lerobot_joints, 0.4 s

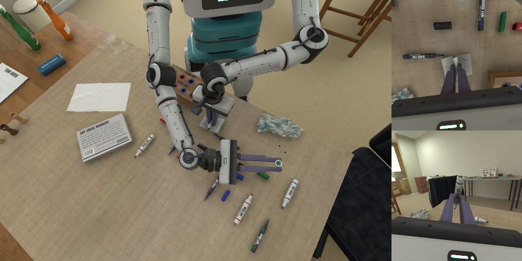R joints 60 8 -48 32 -41 64 -86, 658 55 996, 18 98 1, 96 -17 -22, 16. L joints 80 -7 -86 72 79 -92 43, 434 -104 890, 0 0 -100, -57 -82 0, 7. Torso joints 369. Camera 807 -160 1598, -43 -2 -90, 10 99 -7
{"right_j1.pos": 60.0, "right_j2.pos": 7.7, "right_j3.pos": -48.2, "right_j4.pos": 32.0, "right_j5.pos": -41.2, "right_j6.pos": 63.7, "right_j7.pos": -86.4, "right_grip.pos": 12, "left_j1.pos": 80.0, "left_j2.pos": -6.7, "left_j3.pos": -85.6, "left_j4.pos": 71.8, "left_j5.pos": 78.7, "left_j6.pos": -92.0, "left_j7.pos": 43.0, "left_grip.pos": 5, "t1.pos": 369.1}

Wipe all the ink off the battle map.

{"right_j1.pos": 59.9, "right_j2.pos": 7.7, "right_j3.pos": -48.2, "right_j4.pos": 32.2, "right_j5.pos": -41.2, "right_j6.pos": 63.6, "right_j7.pos": -86.4, "right_grip.pos": 0, "left_j1.pos": 84.7, "left_j2.pos": -4.9, "left_j3.pos": -80.8, "left_j4.pos": 74.3, "left_j5.pos": 82.9, "left_j6.pos": -97.1, "left_j7.pos": 42.5, "left_grip.pos": 5, "t1.pos": 369.3}
